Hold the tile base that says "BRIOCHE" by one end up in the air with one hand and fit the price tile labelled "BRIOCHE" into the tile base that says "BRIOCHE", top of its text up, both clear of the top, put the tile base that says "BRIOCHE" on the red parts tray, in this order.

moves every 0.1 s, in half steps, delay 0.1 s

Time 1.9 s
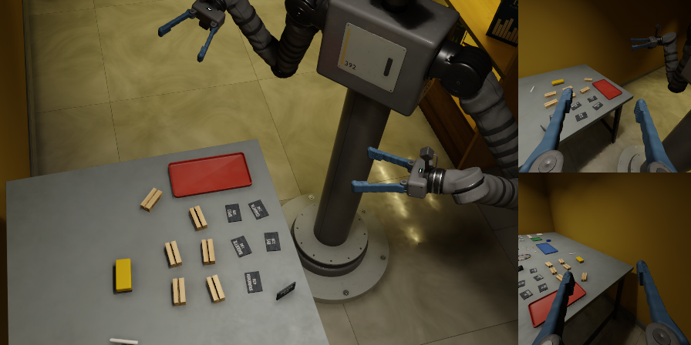C552 R456783581448515416415478549124e539841632 L578786476411528536541514590124e701810485

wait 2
R499498492498498499500
R495494482497496498500
R493490468495492497500
R492486455493490495500
R492484438493486495500
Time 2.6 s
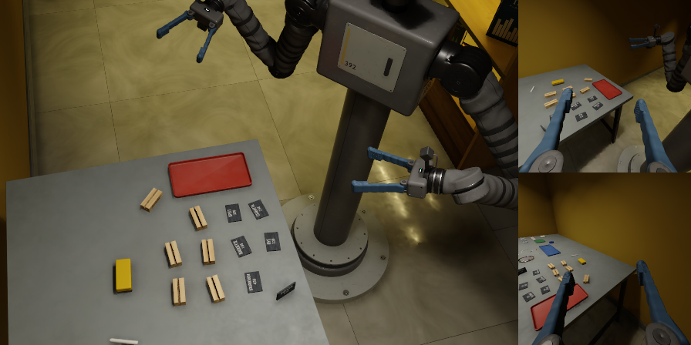C552 R455782577452514414413481546124e535841631 L578786476411528536541514590124e701810485

R493478424492484494500
R494474412491480491500e439492482
R497472400493478490500e432488482
R502470389494476488500e423484480
R508468378495474489500e418480474
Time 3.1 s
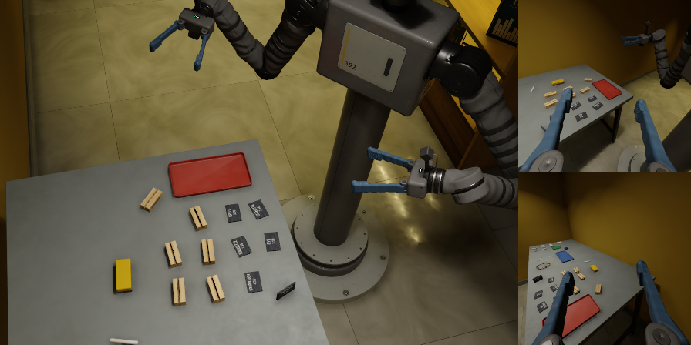C552 R454777557466511407406489533124e522839627 L578786476411528536541514590124e701810485

R515468371496474488500e412474472
R523470367500472486500e409468470
R531476363505472486500e406460470
R538482363510474485500e405454472
R543492366515476486500e406446473
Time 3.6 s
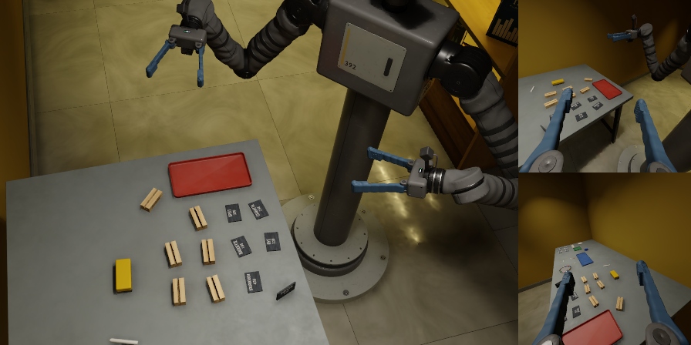C552 R459771528487515402401499513124e502832621 L578786476411528536541514590124e701810484

R547502371519480487500e410440475
R547516379522482489500e413436478
R544532389525486488500e417430483
R539546400530492489500e422426489
R530560416531498490500e429422494
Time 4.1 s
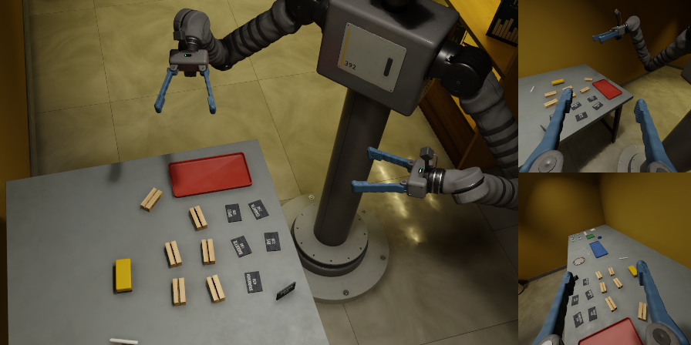C552 R468775502501533406400507501124e482817616 L578786476411528536541514590124e701810484

R521570432535502493500e433420497
R507580449533506494500e442420503
R494588464534510497500e447420509
R479596481534514497500e455422515
R468598497533518499500e460424518
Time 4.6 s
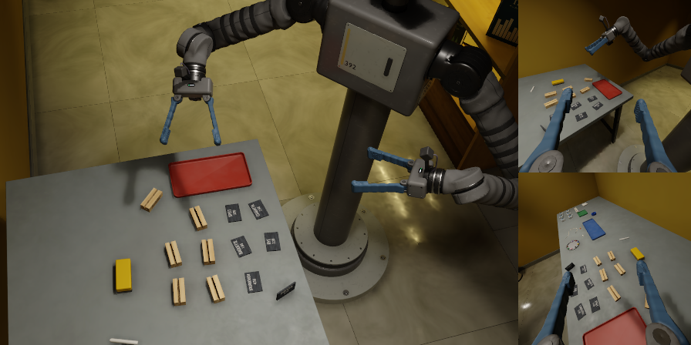C552 R470792491498555417401510509124e470800616 L578786476411528536541514590124e701810484

R458596512531522498500e468426521
R449592523529524501500e471430524
R443586533526524501500e477436525
R440580541523524502500e483442524
R439570545522522501500e487448525
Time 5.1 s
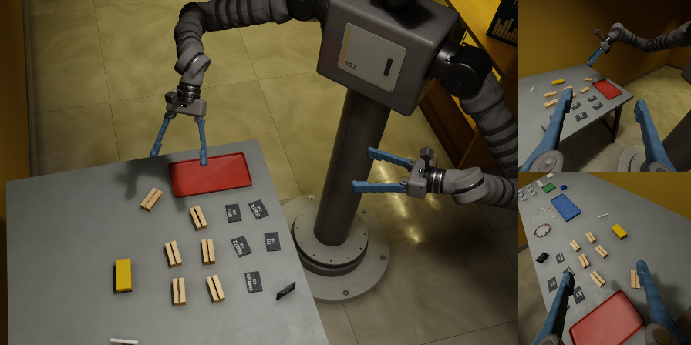C552 R459811496485571432404506527124e464786621 L578786476411528536541514590124e701810485

R442562547519522501500e491454523
R447554548516520502500e492460521
R453546545513518502500e496468519
R461536538510514503500e497474515
R471526531509512501500e497480510
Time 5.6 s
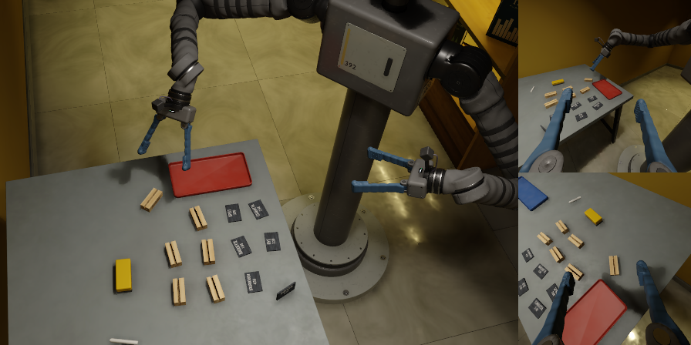C552 R448823505476578443409501541124e462778626 L578786476411528536541514590124e701810485

R481516521
R489508512
hold
hold
hold
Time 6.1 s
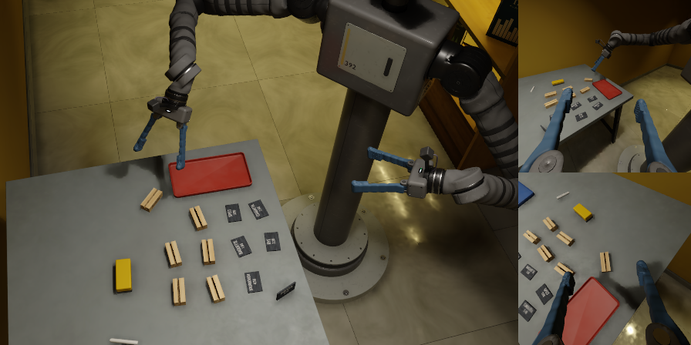C552 R445825508474580446410500544124e462776627 L578786476411528536541514590124e701810485

hold
L497500500
L493502500504500498500
L487506501505500496500
L478508499509498494500
L470510501511498491500
L463512501514498488500
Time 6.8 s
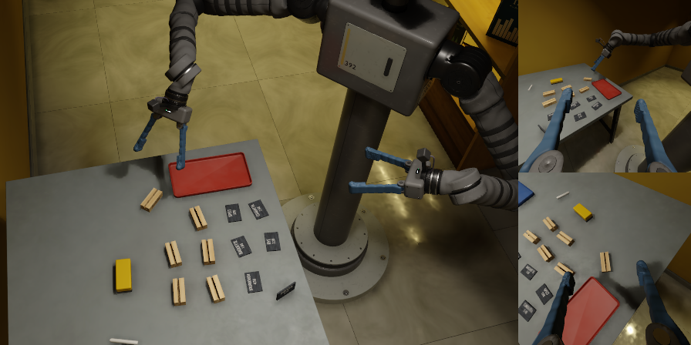C552 R445825508474580446410500544124e462776627 L576787476412528537541510591124e698810482

L456516503516498484500
L450520504518496481500
L444524507519496477500e454488455
L438528508518494474500e450480450
L435532508518492471500e446474445
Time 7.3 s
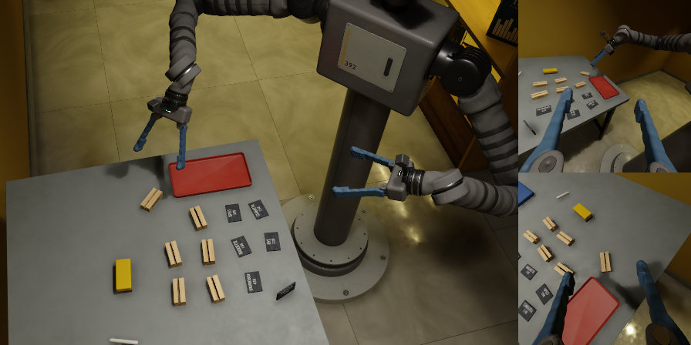C552 R445825508474580446410500544124e462776627 L565791477415535540540492591124e689808473

L434536507518490468500e443470445
L434540507517488466500e440462443
L434544503514484463500e438454442
L437548499512482462500e438446442
R500500500500500500500 L441550493508478461500e440438443
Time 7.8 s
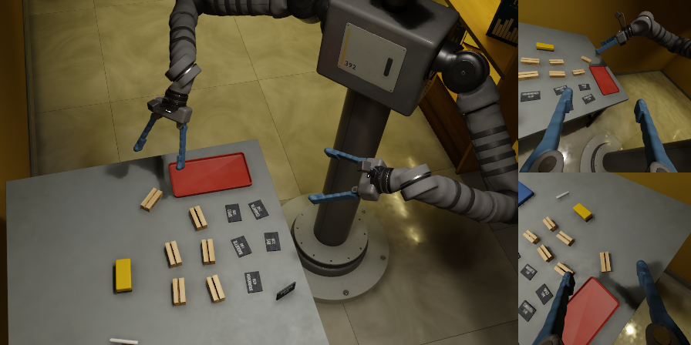C552 R445825508474580446410500544124e462776627 L551800479423550539528472592124e676800460

L447554485503474461500e440430446
L456556476499470460500e443424450
L464556465495466462500e447418453
L472554453493464465500e451414458
L479550439489462468500e457410464
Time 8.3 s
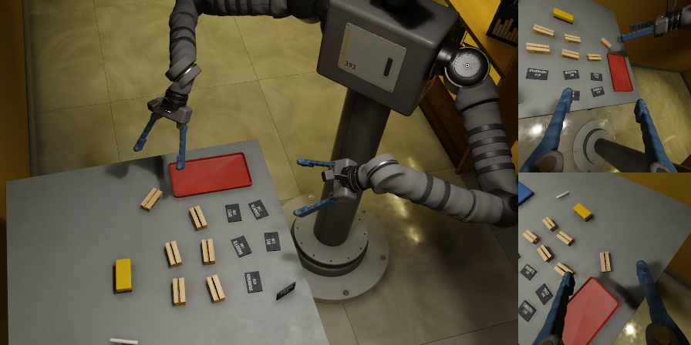C552 R445825508473580446410500544124e462776627 L540811474433570525499466594124e663784450

L489544429486460471500e460408470
L496536419484460474500e466408476
L504530412481460479500e471410479
L510522406481460482500e474412484
L515514406479460485500e480416491
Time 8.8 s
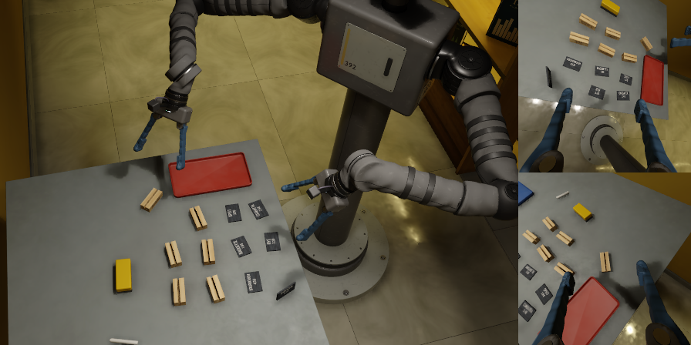C552 R445825508473580446410500544124e462776627 L539820458445584499466479592124e656765444

L518504405479462488500e483422493
L521498412481466492500e487430498
L522494417482470495500e491438499
L522492427483474496500e493446500
L518490439485480497500e494456501
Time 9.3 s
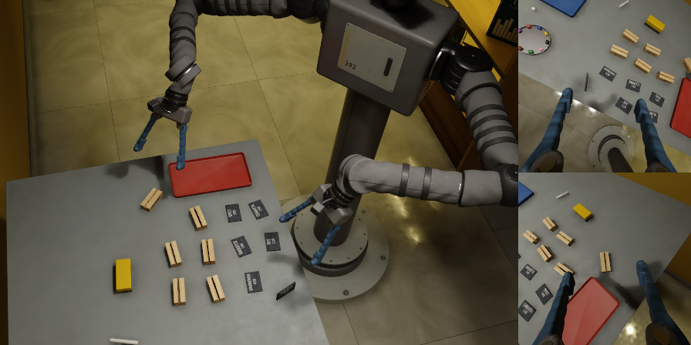C552 R445825508474580446410500544124e462776627 L543821439455585474442494582124e654751444

L513492453490484497500e494466501
L510494468494490498500e496478502
L505496482496494499500
hold
hold
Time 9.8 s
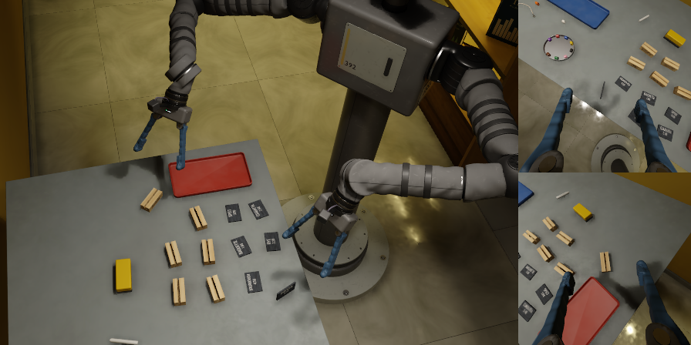C552 R445825508474580446410500544124e462776627 L545819430458584465435500576124e654746444

hold
R500520500500500500460 L500520500500500500460
R500540500500500500460 L500540500500500500460
R502564501500500500460 L503564500501500498460
R500572503 L503572500
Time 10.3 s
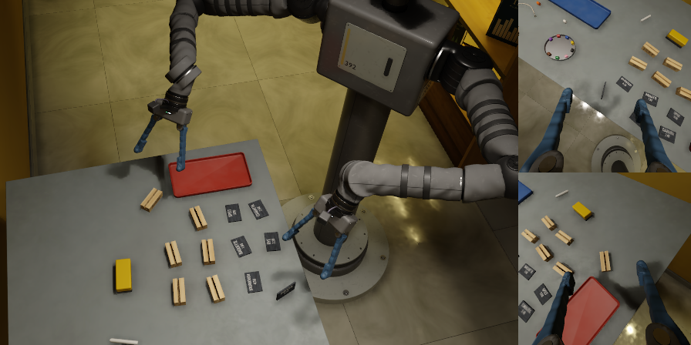C552 R445829508474580446410500544119e463778627 L545824430459584464435500576124e653749444

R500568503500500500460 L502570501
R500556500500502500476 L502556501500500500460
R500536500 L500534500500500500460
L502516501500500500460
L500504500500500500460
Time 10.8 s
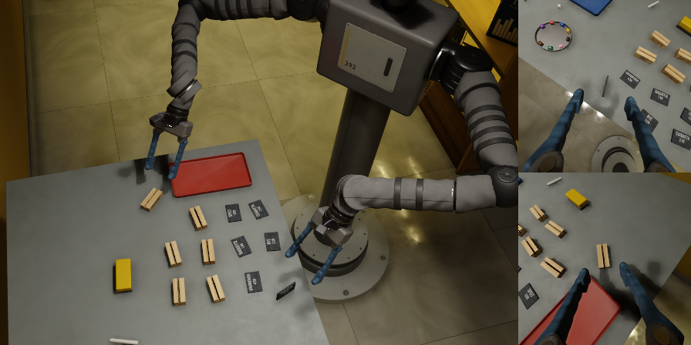C552 R445841508473580446411500545060e464782626 L546835430459584465435500576084e652756444

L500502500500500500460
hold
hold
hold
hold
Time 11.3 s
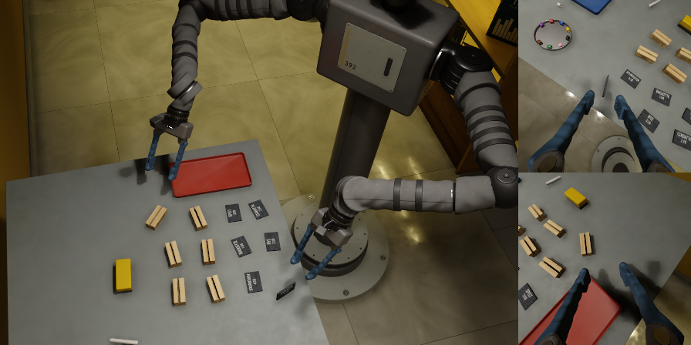C552 R445841508473580446411500545060e464782626 L546836430459584465435500576042e652756444

R507500483500498500494 L493512495499504502494
R513502465 L484524488499508502500e490510500
R520504443500496500500 L477538481499510502500
R522506430 L472546478500510500500
R521512429500496500500 L472546480500508500500
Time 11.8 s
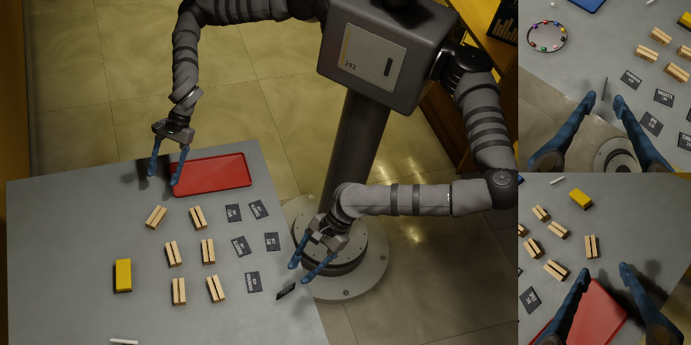C552 R448842500474580446410500543054e464787619 L542841428457584467439500579036e649759444

R513520433 L476542483
R505530447 L480534486
R497534456 L485528490
R493538465 L490520493
R489538470
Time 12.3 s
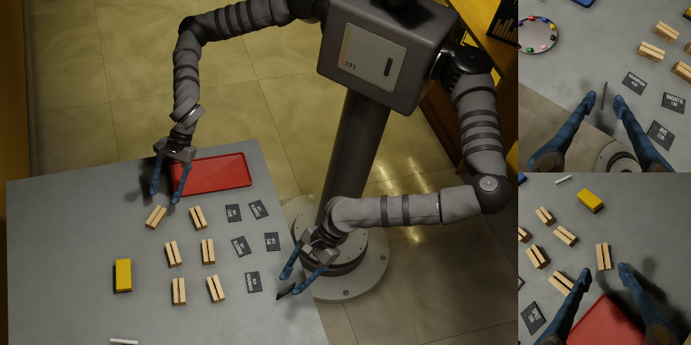C552 R449848489475580446409500542054e465794608 L538849425457584468440500580036e644764444

R490536476
R489532480
R495522487
hold
hold
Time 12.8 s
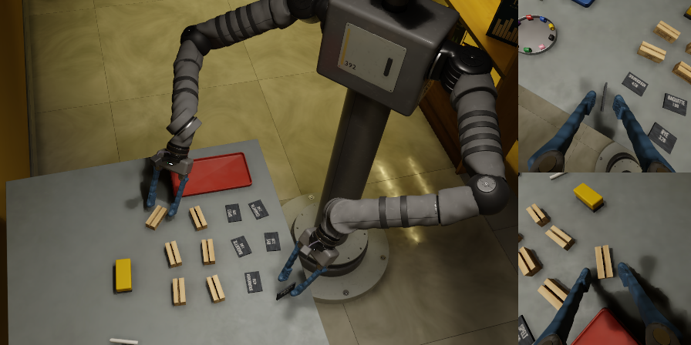C552 R447854485475580446409500542054e467797604 L538849425456584467440500580036e644764444

R500500500
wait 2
R500500500500500500460 L500500500500502500464
R500500500500500500460
R500500500500500500460
R500500500500500500460
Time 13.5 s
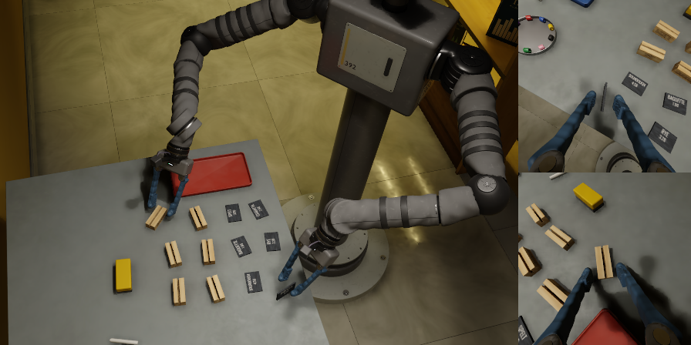C552 R447854485475580446409500542029e467797604 L538849425456584468441500581036e644764444

R500500500500500500471
hold
hold
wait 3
R500480500 L500482500
R500460500 L500462500
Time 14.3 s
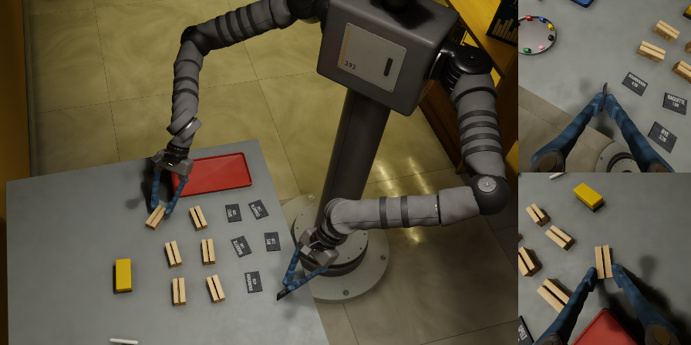C552 R447854485475580446409500542029e467797604 L538849425456584468441500581003e645764444

R500432500500498500500 L500434500
R503418502502496501500 L499420504500502500500e510448497
R517416507500484500500 L495414518503512500500
R533428516500472500500 L490420532508524499500
R545448522500462500500 L485438546511532498500
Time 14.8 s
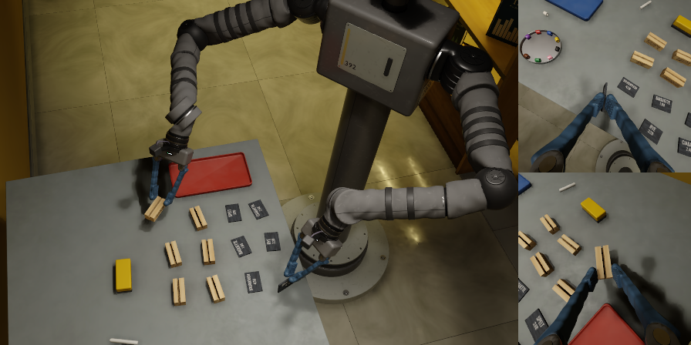C552 R449839485477580444407500537029e463790606 L538834426455584470444500583003e647754443

R553466525500456500500 L482456553514538498500
R556482528501454498500 L480470559514542498500
R555488529500454497500 L482476561514544498500
R555490529500454497500 L482478561514544498500
R556490528500454497500 L482478561514542498500
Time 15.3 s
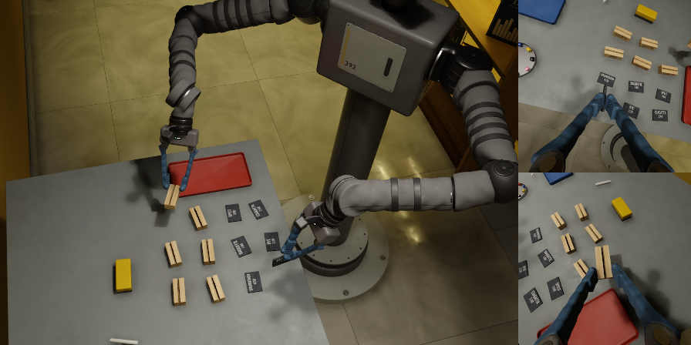C552 R460833491496580440400500506029e462784614 L534826438451587492470492595003e647751444

R555490529501454498500 L482480561514542498500
R556490528500454500500 L483480562514542498500
R557490530500454500500 L483480562514544498500
R557492530501454498500 L484480560514544498500
R554492531501454498500 L484480560514544498500
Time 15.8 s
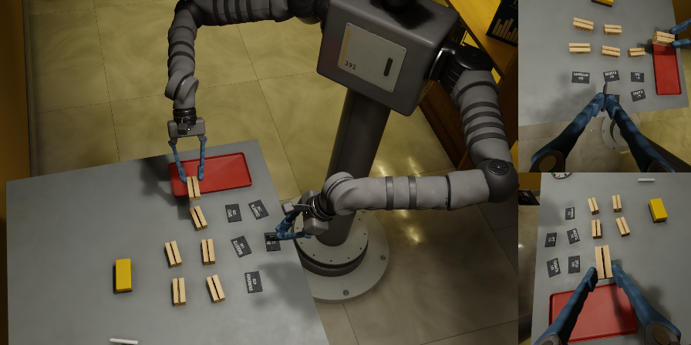C552 R473831498516580442404499472029e462781619 L530822451454587516501483598003e642751444

R555490529500452497500 L484480560514544498500
R557490530500452497500 L484478560514542498500
R557490530500454500500 L483478559514542498500
R556492532500454500500 L484480560514542498500
R556492528501454498500 L484480560514542498500
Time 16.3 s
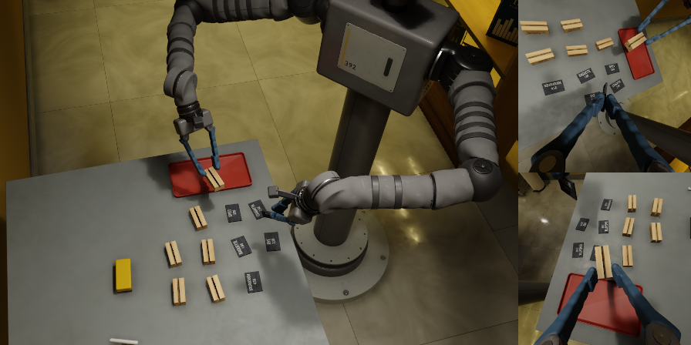C552 R484829504535580451419500441029e461779619 L527817464464585538531473591003e631752445

R561492514501460498500 L484480560514542498500
R567494499501468498500 L483480559513542499500
R562496485500480500500 L472490561513536499500
R547498479500490500500 L462500561510528500500
R527498482 L459508554506516499500
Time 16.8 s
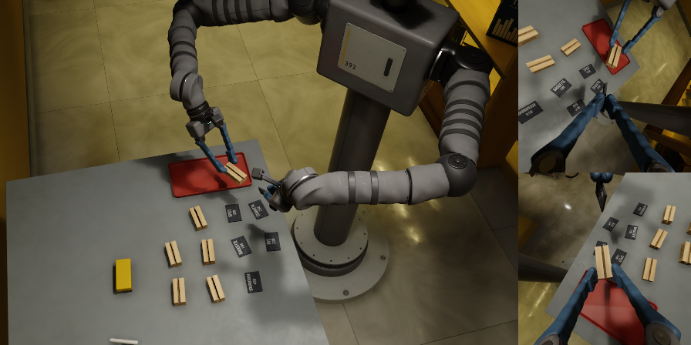C552 R498828505546580462436500423029e461781613 L522813477479581555556464575003e617753449

L465510539
L478508521
hold
L496502502
hold
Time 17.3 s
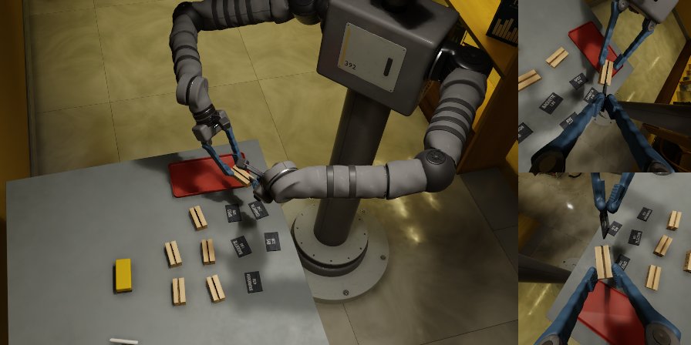C552 R500827504546580462436500423029e461781611 L516815483482580557559463571003e611754452

hold
hold
L489500509503502500500
L477500523
L463502535507504497500
L454502541507502497500
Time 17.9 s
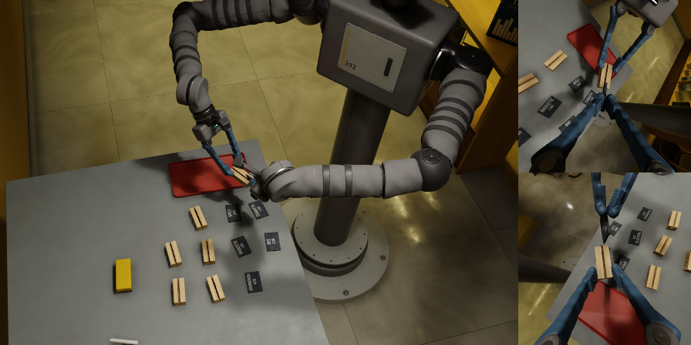C552 R500827504546580462436500423029e461781611 L513815486483579558560461570003e607755453

L452502544507504497500
L452502544507502497500
L461506538
L473510528503500500500
L486512517
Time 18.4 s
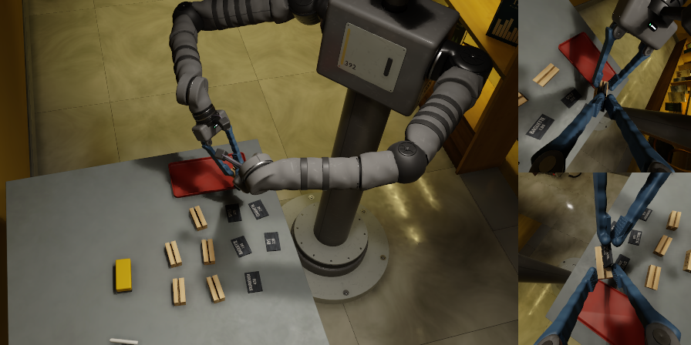C552 R500827504546580462436500423029e461781611 L504816495486577562560457567003e596757460

L493512510
L498510503
hold
L500502497
hold
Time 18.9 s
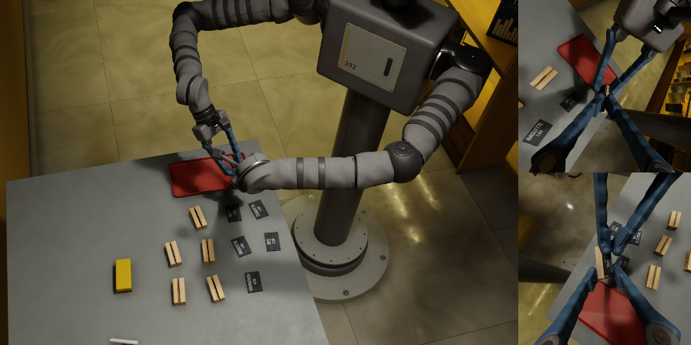C552 R500827504546580462436500423029e461781611 L503818496486577562560457567003e595758461

L500502500
L502502501498500503500
L503504502494500505500
L503502502493500507500
L502502504494502505500
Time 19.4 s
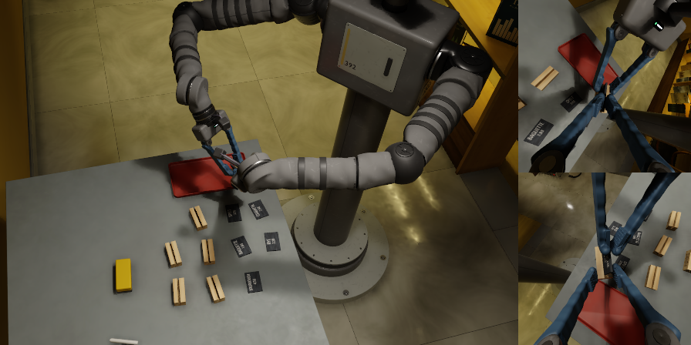C552 R500827504546580462436500423029e461781611 L504819496484578560561460568003e597758459

hold
hold
hold
L502502501499500504500
L504506505497498510500
L505508506496498512500e527502482
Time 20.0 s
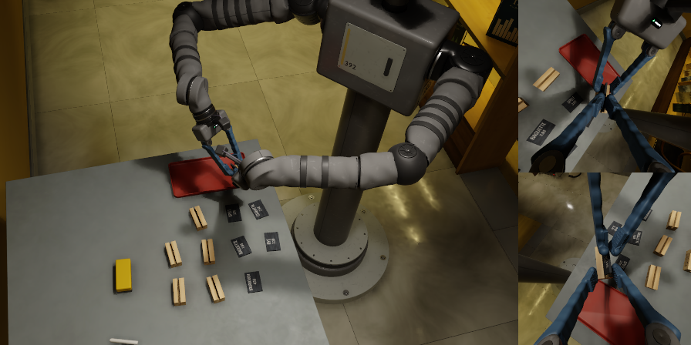C552 R500827504546580462436500423029e461781611 L504819496482579559563463569003e599758458

L505506506497498510500
L503506502
L503506502502500504500
R498500499 L502506501
hold
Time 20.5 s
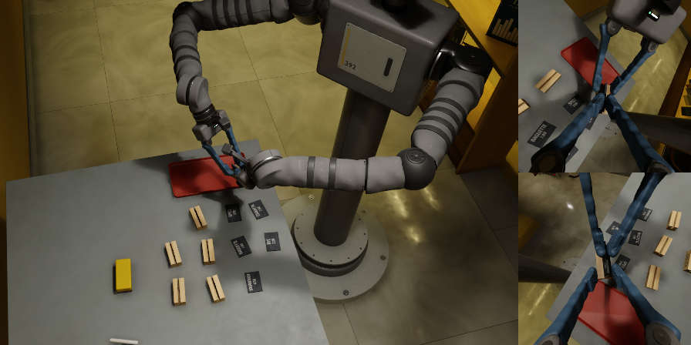C552 R500828504546580462436500423029e461782611 L505820497477578558564468570003e603759456

hold
hold
L502502501500500500530
hold
hold
hold
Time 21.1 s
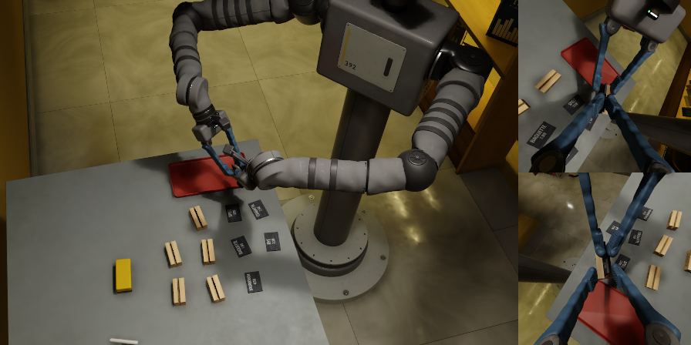C552 R500827503546580462436500423029e461781611 L505821497476578558564468570021e603759456

hold
hold
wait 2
L504484488
L509468477
L520450461496500502500
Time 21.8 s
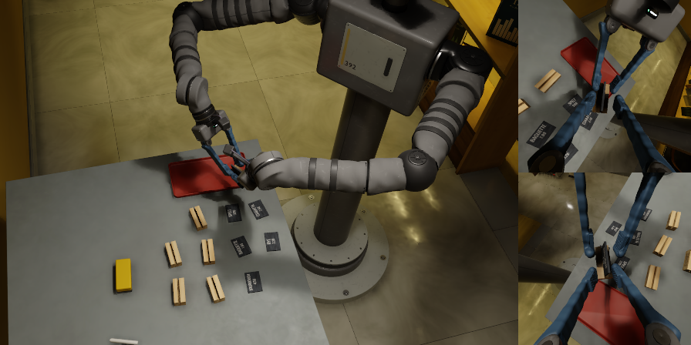C552 R500827503546580462436500423029e461781611 L505819496476578558564468570036e604758455

R499500502 L535440451491500506500
R494504513500504500500 L549440444482500515500
R486506527500510500500 L561444445473500520500
R475512546500520500500 L565454450471500524500
R466516562500526500500 L560460457471500524500
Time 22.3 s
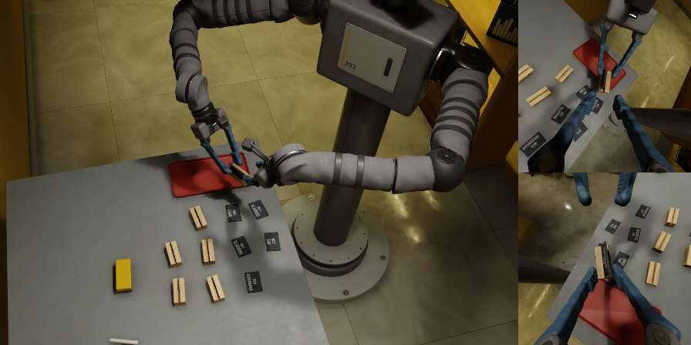C552 R498828507544580460432500427029e461780617 L516807485467582546566485573036e620749448

R455524574500532500500 L546470466477502518500
R452530581500534500500 L533476477484502513500
R455538578500534500500 L518488488
R460542570500530500500 L509494494496500502500
R469536554500522500500
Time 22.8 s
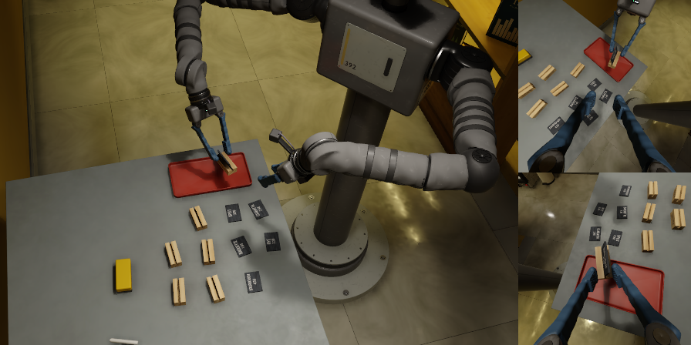C552 R488835523533580450416500445029e465769638 L522802480459584537567500574036e632745445

R475528539502516501500
R487516522
hold
hold
hold
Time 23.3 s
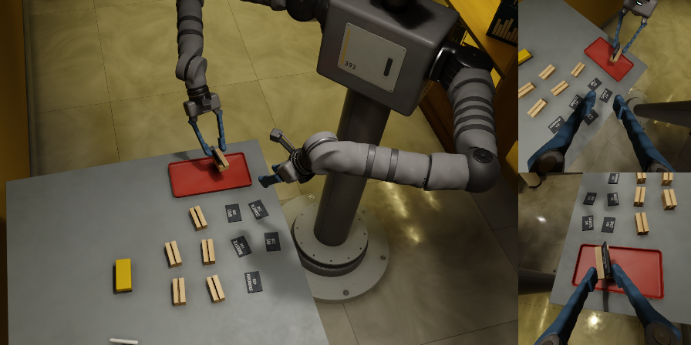C552 R485839528529581448413500451029e466764643 L522802480460584536567500574036e632745446

hold
R500516500498502499500
R500532500
R501550498
R501556498
R500552500
